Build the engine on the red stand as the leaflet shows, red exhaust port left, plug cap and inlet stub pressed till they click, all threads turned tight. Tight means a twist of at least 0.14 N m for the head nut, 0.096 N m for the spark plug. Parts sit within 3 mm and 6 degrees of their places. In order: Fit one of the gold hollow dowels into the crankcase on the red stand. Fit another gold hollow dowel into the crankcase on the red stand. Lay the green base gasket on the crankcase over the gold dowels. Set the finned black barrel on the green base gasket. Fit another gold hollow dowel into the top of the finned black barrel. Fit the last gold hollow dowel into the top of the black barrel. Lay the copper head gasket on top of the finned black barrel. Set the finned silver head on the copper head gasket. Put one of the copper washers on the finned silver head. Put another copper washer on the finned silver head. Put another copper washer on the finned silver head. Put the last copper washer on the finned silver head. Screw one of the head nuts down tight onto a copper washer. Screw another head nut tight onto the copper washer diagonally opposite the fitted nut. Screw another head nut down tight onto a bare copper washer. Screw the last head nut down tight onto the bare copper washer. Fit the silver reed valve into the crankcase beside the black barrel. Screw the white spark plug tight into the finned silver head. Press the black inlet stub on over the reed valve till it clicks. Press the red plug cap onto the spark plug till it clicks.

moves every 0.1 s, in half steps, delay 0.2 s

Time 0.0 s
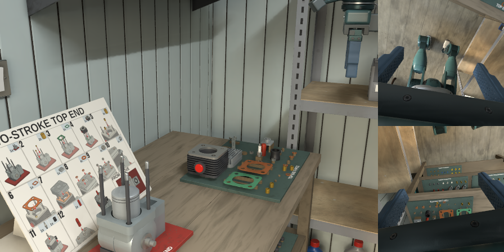C517 R644539500500600500466500406110e686500560 L588537468499600500532500595110e604495395

hold
B501501500
B505505502
B511509504
B516514506
B521519507
B526524509
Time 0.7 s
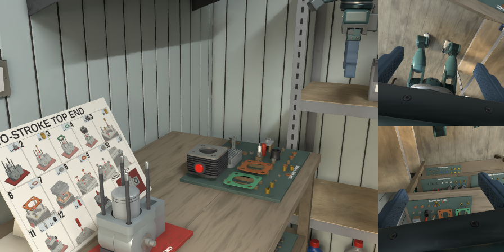C517 R642538499499600500467500406110e683500559 L585537466499600500532500595110e602495394

B530527510
B533530512
B536533513
B539535514
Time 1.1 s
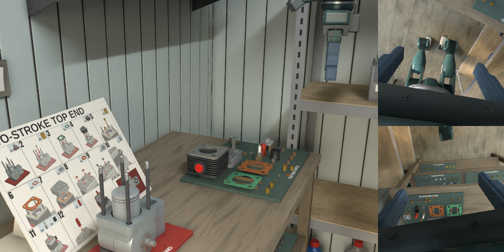C517 R630539493499600500469500405110e667500553 L574537459499600500530500595110e590495386

B541537514
B542538515
B542539515
B542539515
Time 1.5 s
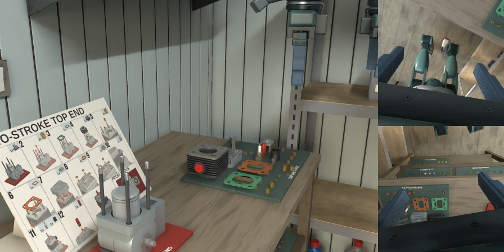C517 R605539481500600500473500404110e642500544 L551537444499600500526500597110e572495373

B542538515
B540536514
B538534514
B535532513
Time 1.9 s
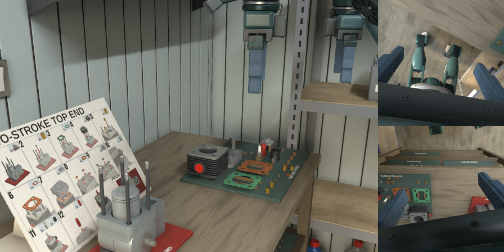C517 R581539467500600500477500403110e615500532 L528537428499600500521500598110e553495358

B532530511
B528526510
B524522509
B520517507
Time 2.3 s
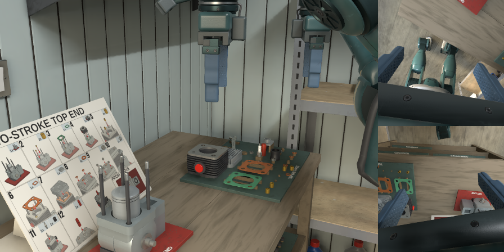C517 R561539455500600500481500402110e593500520 L510537414499600500517500598110e537495345

B515513505
B509508503
hold
hold
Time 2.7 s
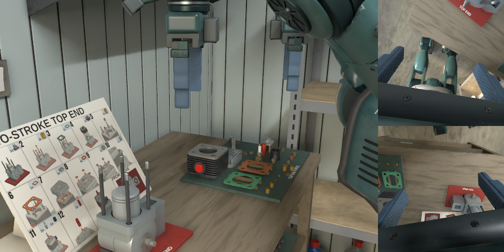C517 R550539447500600500483500401110e580500514 L500537405499600500515500599110e529495337

hold
hold
hold
hold
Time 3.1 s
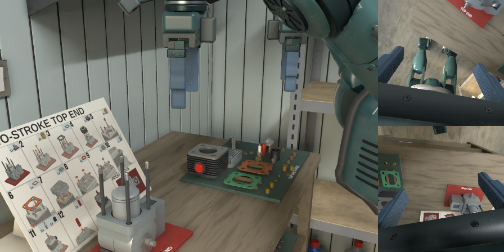C517 R549539447500600500483500401110e579500513 L499537405499600500515500599110e528495336

hold
hold
R500492500e500492500 L500492500e500492500
R500478500e500478500 L500478500e500478500
R500464500e500464500 L500464500e500464500
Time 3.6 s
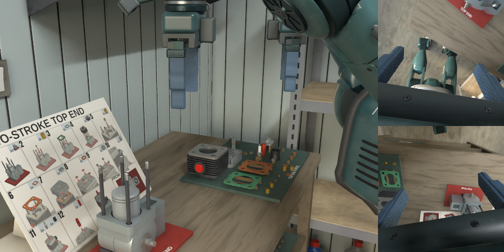C517 R549539447500600500483500401110e579500513 L499537405499600500515500599110e528495336

R500452500e500456498 L500452500e500456502
R500446500e500454498 L500446500e502454501
R500450500e500456498 L500450500e500456502
R500458500e500458500 L500458500e500458500
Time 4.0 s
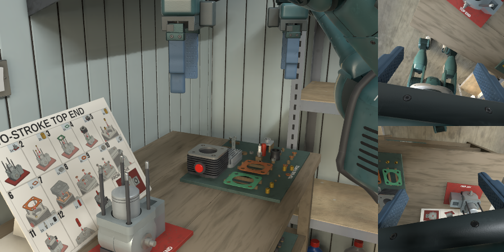C517 R549533447500600500483500401110e579494513 L499531404499600500515500599110e528488336

R500460500e500458500 L500460500e500458500
R500460500e500458500 L500460500e500458500
R500458500e500458500 L500458500e500458500
R500464500e500460502 L500464500e498460499
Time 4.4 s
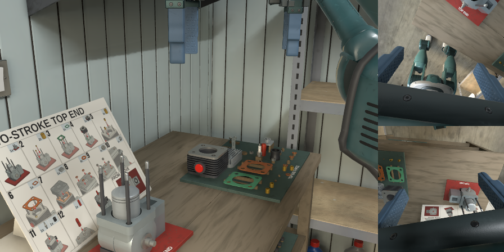C517 R549521447500600500484500401110e579484513 L499520405499600500515500599110e528479337

R500478500e499468502 L500478500e497468497
hold
hold
hold
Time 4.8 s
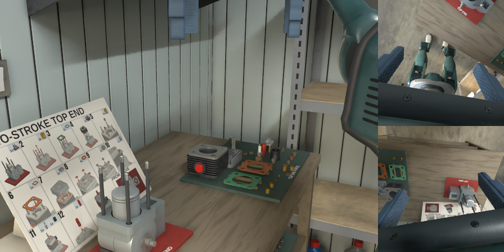C517 R549514447499600500483500401110e579476513 L499512405499600500515500599110e528471336

hold
hold
E493501
E470505
E439511
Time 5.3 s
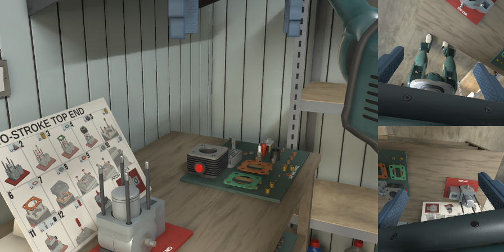C517 R549514447500600500483500401110e579476513 L499512405499600500515500599110e528470336

E411516
E399518
E409516
E439511
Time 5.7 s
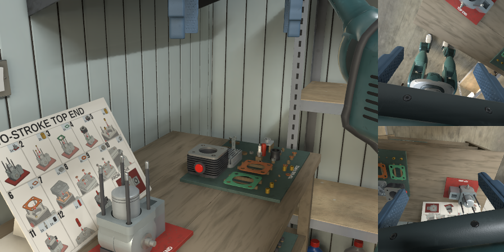C517 R549514447500600500483500401110e579476513 L499512405499600500515500599110e528470336

hold
hold
hold
hold
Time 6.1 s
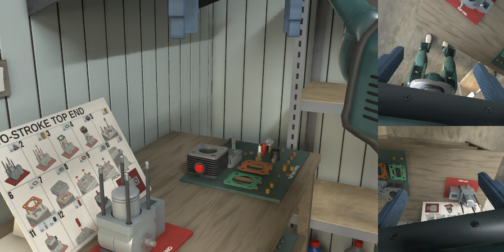C517 R549514447500600500483500401110e579476513 L499512405499600500515500599110e528470336

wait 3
R496502501499502501500
R487508504496510501500
R473520509490522501500
R457532516486536502500e494538528
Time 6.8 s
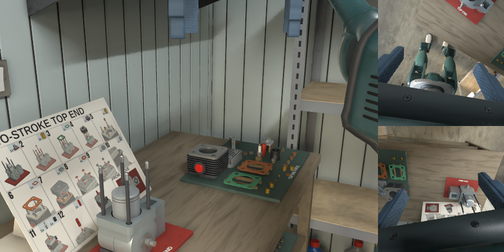C517 R549514447499600500483500401110e579476513 L499512405499600500515500599110e528470336

R443544524480548502500e495554538
R434556532476560504500e500568544
R428572541474570502500e510576548
R428588549472580499500e519586549
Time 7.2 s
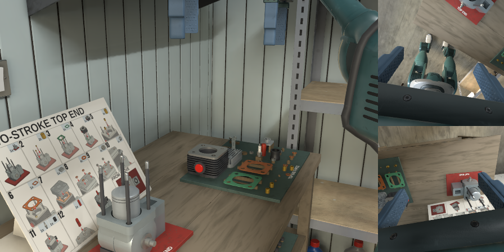C517 R540521450497599490460490409110e578483519 L499512404499600500515500599110e528470336

R431604561472588496500e530592546
R440620571472594494500e546598542
R456632578472598491500e559600535
R475640584473602489500
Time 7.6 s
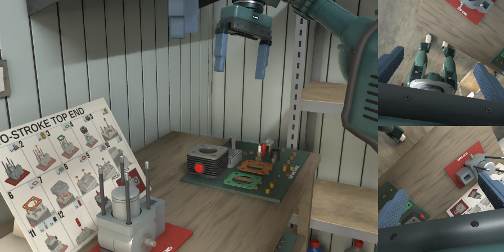C517 R525539460487596475417476449110e582501529 L499512405499600500515500599110e528470336

R498644588478602488500
R522644587482598487500
R545638585483592485500
R563626578486586488500
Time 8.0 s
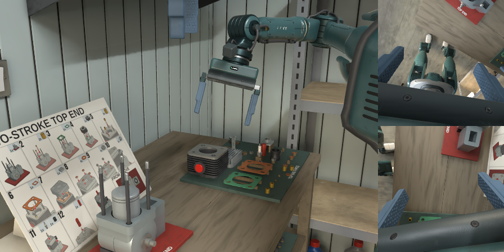C517 R519569478474592471405480523110e597520535 L499512405499600500515500599110e528470336

R578610570488580490500
R585592560490570490500e592506478
R584576550495560491500e577492476
R580560540496552493500e566484476
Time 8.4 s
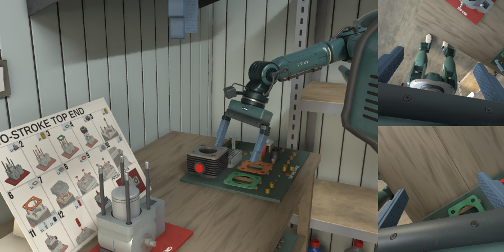C517 R530594493467592479432492572110e618528533 L499512405499600500515500599110e528470336

R570544530497542494500e554484479
R559530521497532494500e540484481
R542520515499522496500e529488487
R522512509499512499500e514492492
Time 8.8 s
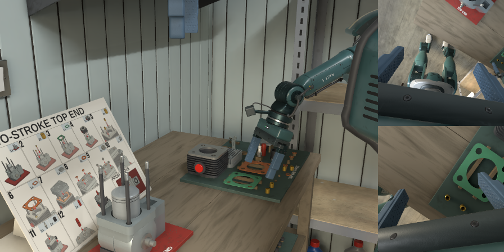C517 R549610504465593491471499596110e633526528 L499512405499600500515500599110e528470336

R508504503
R501500501 L500500500
hold
hold
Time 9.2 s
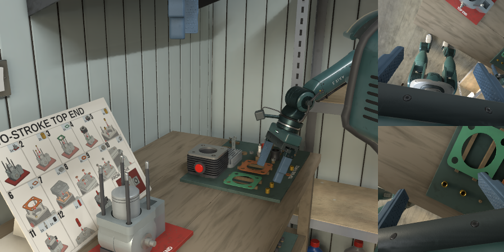C517 R555613506466594493481500598110e637524526 L499512405499600500515500599110e528471336

R500506500501500499460 L503510489
R501512499501502499460 L506522475
R501508499501502499460 L510536458
R500502500500500500460 L511544448
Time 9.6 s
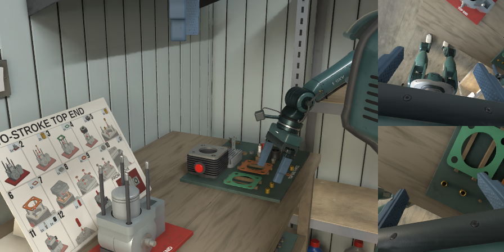C517 R555614506466594494481500598104e637524526 L499514403499600500515500599110e528471335

R500500500500498500460 L514550442
R500500500500500500460 L514554437e510516432
R500500500500500500460 L517556434
R500500500500500500460 L517556434
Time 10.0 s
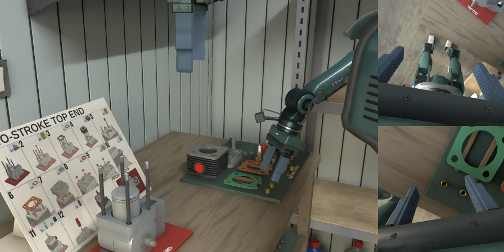C517 R555615506467594494481500598068e636524526 L502524392499600500515500599110e528474323

R500500500 L516556435
L513554438
L513546447
L512538455
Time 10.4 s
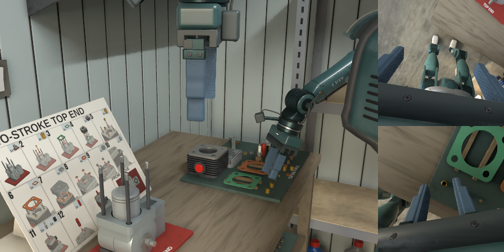C517 R555615506467594494482500598032e636524526 L505536378499600500515500599110e530479309

L508528468
L505518479e512508480
L503510489
hold
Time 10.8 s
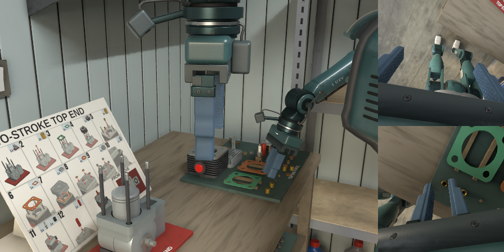C517 R555614506467594494482500598023e636524526 L508543370499600500515500599110e533485299

hold
hold
R501514501
R503528503
R506538503
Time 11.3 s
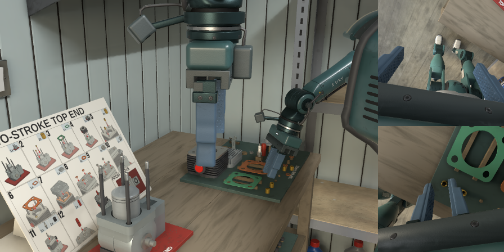C517 R555614506467594494482500598023e636524526 L508544368500600500515500599110e534486298

R506540503
R504536502e471500511
R501528501e473498512
R501522501e477498508
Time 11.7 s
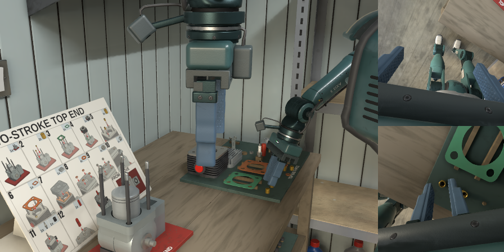C517 R556622507467594494482499598023e632525528 L508544368500600500515500599110e534486298

R500518500e481500507
R501510499499500499500
hold
hold
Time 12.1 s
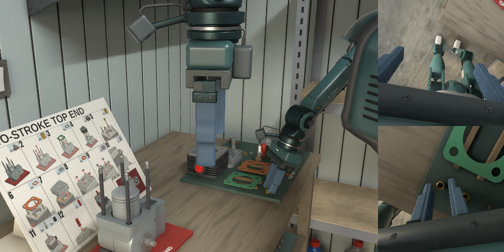C517 R557626507467594494482499598023e627525530 L508544368500600500515500599110e534486298

R500500500500500500495
hold
R500500500500500500495
R500500500500500500495
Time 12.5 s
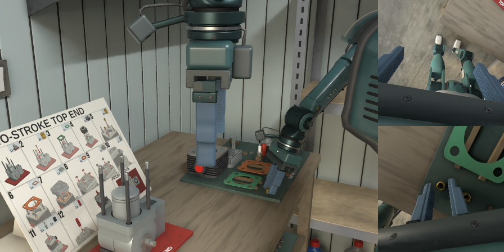C517 R557627507467594494482500598023e626525530 L508544368500600500515500599110e534486298

hold
R500500500500500500496
hold
R500500500500500500497
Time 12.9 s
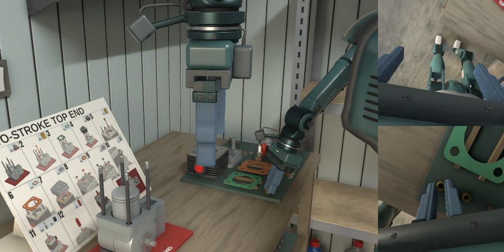C517 R557627507467594494482500598013e626525530 L508544368500600500515500599110e534486298

hold
R500500500500500500497
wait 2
R500482500
R496464498
R482456487500508500500
R464458474500518500500
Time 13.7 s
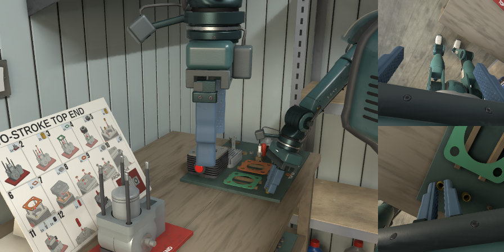C517 R556626507467594494481500598011e627524530 L508544369500600500515500599110e534486298

R443452458500526500500
R431446447500532500500
R419440441500536500500
R415436437500540497500
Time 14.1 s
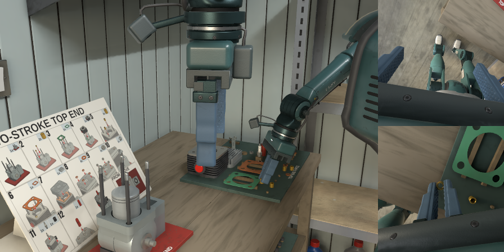C517 R549616502467594498493500600011e626525531 L508544368500600500515500599110e534486298

R414434436500542497500
R414436436499542499500
R415436437500542500500e345480482
R414436436500542500500e347472464
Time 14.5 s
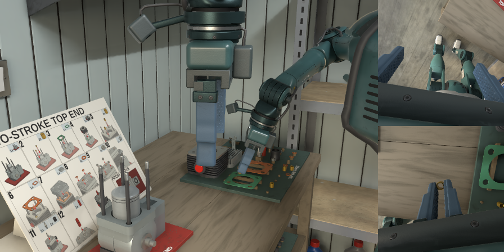C517 R531603489468594508521499598011e600528535 L508544369499600500515500599110e534486298

R412434434500540500500e358468450
R414436433499540499500e370468436
R415434434500540500500
R415434434500540500500
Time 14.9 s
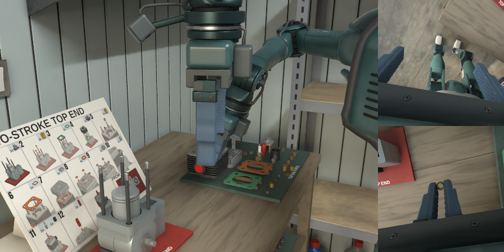C517 R513588475471594517550500587011e568523528 L508544368500600500515500599110e534485298

R414438430500540500500
R416446423500542500500
R420458413500542500500
R423470405500540500500
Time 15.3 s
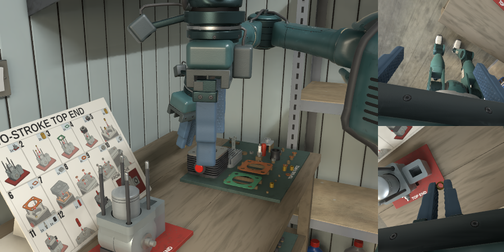C517 R495574461478594525573500568011e545516511 L508544368499600500515500599110e534486298

R430484401500538500500
R437496399500536500500
R450506412500532503500
R461514430500526503500
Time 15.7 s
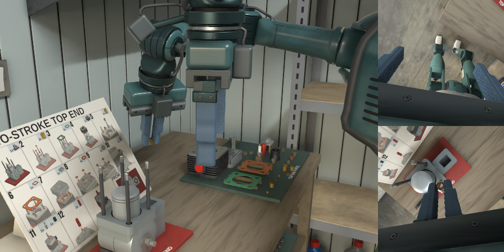C517 R479567441487594530590499543011e529514485 L508544368499600500515500599110e534486298

R476524460
R488530484500504500500
R496522498
hold
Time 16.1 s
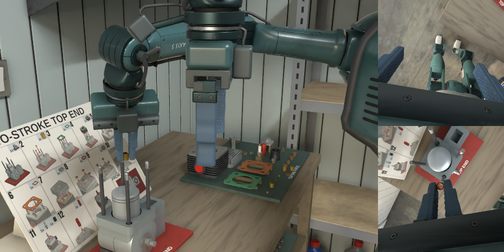C517 R470569425492594532597499526011e524516465 L508544368499600500515500599110e534486298

hold
hold
R501510504501500501500
R506520506503500503500
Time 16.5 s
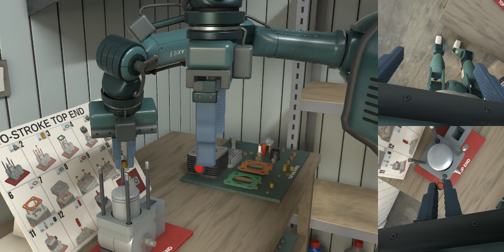C517 R470572425492594532597499525011e523518464 L508544368500600500515500599110e534486298

R504520504
R501514501
R500512500
R500514500
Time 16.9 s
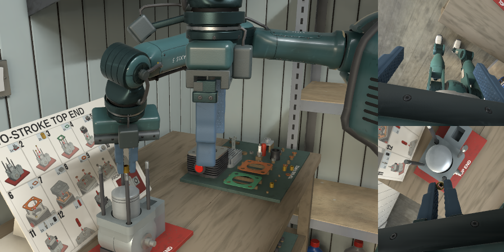C517 R470575426491594533597500525011e523519465 L508544368500600500515500599110e534486298

R500526500
R501540499
R501554499
R500566500
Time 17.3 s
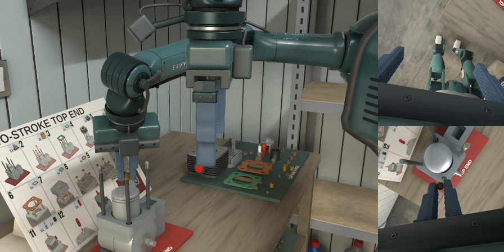C517 R470579426491594533597500525011e523521465 L508544368500600500515500599110e534486298

R500570500
R500566500
R500554500500500500497
R500540500
